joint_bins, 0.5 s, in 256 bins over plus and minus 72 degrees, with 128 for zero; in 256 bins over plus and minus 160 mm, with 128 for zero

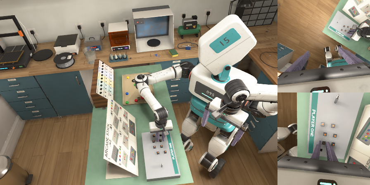R joints 88 31 -85 101 -91 94 19, 448 -111 883, 0 0 -100, 77 -63 0, 23. L joints 157 23 -128 77 -33 104 -141, 404 176 1224, 0 0 -100, 0 -100 0, 128. Torso joints 306. Base. Camera 924 288 1951, -45 -53 -72, -71 70 -7

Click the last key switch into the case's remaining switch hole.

136 153 132 151 140 135 150 55 128 128 128 128 128 128 128 255 128 128 128 128
